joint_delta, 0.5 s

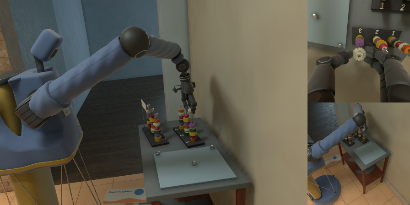R joints 121 15 -116 91 -69 22 66, 846 11 225, 14 1 -99, -16 99 -1, 31, tips 0 -27 176, 15 26 178, -15 26 178. Torso joints 613. Base. Camera 555 -1371 736, 5 95 -31, 99 -8 -9

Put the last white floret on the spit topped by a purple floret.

R489500499501505490502485t500508498i500494498m500494498 B500500500
